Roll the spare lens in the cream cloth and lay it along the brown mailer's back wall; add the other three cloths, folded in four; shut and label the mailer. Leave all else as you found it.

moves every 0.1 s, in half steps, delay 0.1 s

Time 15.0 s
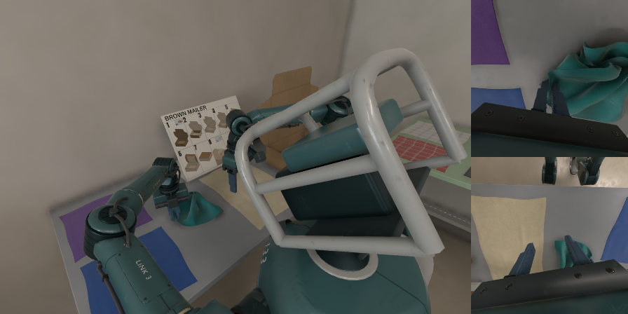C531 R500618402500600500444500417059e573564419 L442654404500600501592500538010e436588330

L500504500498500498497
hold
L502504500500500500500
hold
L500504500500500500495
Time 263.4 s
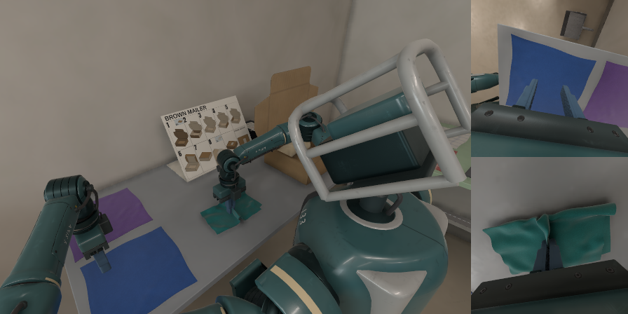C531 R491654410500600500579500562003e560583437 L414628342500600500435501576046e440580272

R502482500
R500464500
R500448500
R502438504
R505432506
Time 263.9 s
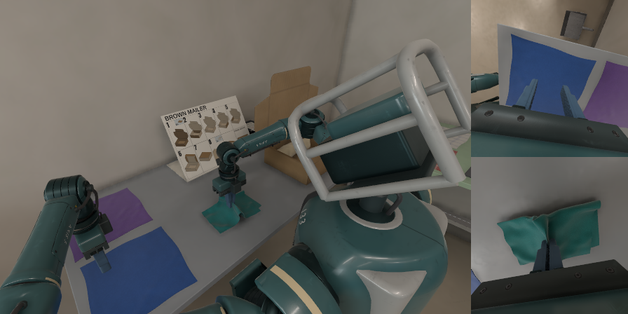C531 R492645410500600500578500562003e561579436 L414628342500600500435501576046e440580272

R509432511
R514432515
R518434516
R520436520e528470499
R524442524e532472501
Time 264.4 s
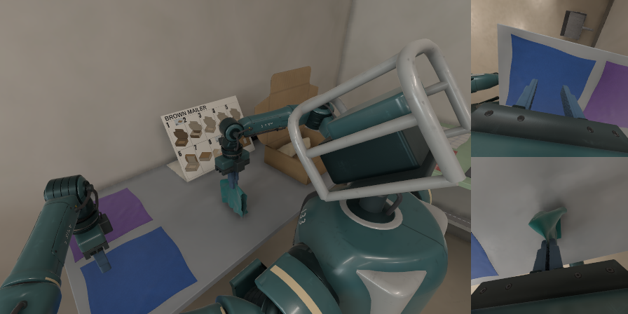C531 R495626414500600500579500562003e566571436 L414628342500600500435501576046e440580272

R529448529e537478504
R536458535
R542466538
R548472541 L500500500
R551476543
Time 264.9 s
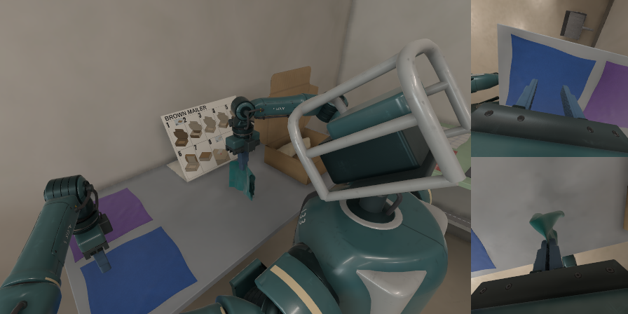C531 R505614423500600500578500562003e577566438 L414628342500600500435501576046e440580272

R551478545
R551478545
R551478545
R551480545500498500500
R553480545
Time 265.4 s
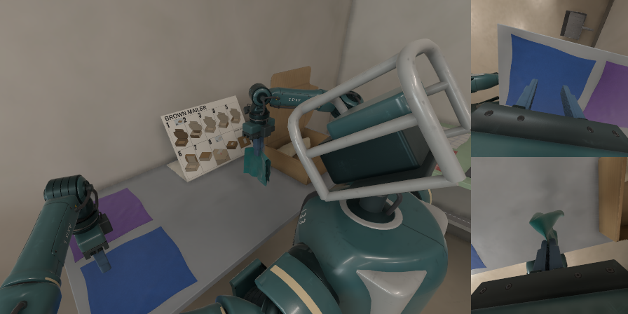C531 R519607436500600500578500562003e591567441 L414628342500600500435501576046e440580272

R553478545
R551478545
R549478543
R544480540e534500497
R540484534e530498495
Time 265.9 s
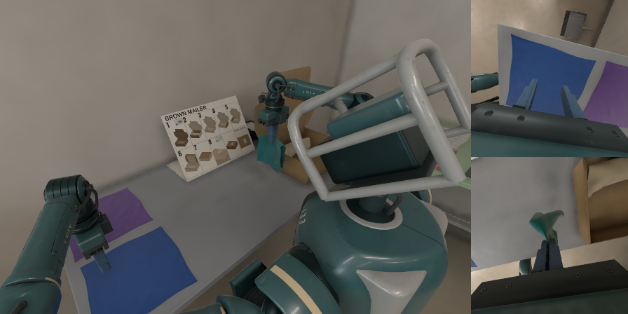C531 R533601448500600500578500563003e604569442 L414628342500600500435501576046e440580272

R531488527
R520492518
R509496509
hold
hold
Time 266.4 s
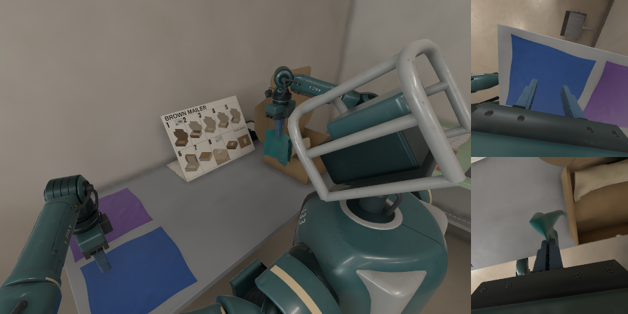C531 R539599454500600500578499563003e609569441 L414628342500600500435501576046e440580272

hold
hold
hold
hold
hold
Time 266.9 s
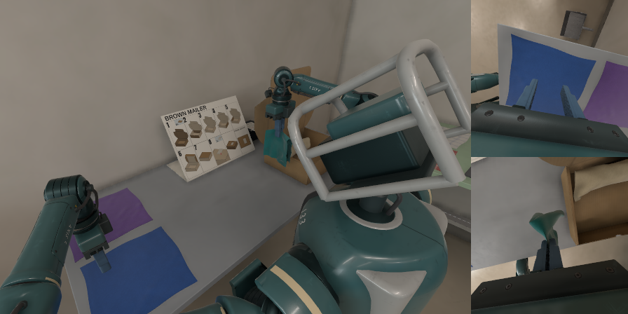C531 R539599454500600501578499563003e609569441 L414628342500600500435501576046e440580272

R500500500498500500500
hold
hold
hold
hold
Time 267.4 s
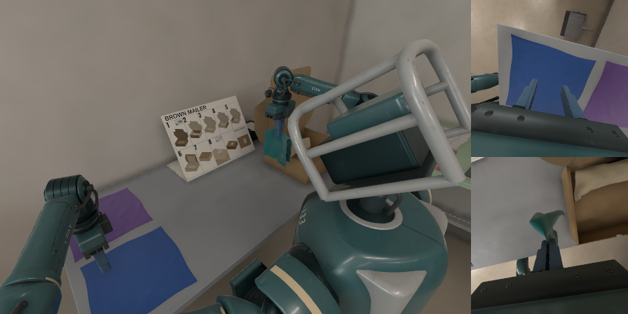C531 R539599454500600500578500563003e609569441 L414628342500600500435501576046e440580272

hold
hold
hold
hold
hold
hold
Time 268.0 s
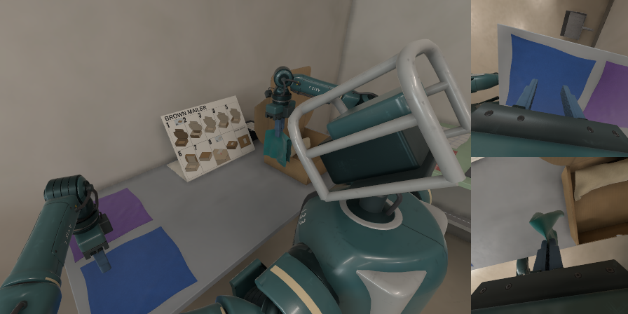C531 R539599454500600500578500563003e609569441 L414628342500600500435501576046e440580272

hold
hold
hold
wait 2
R506504501
R513510505
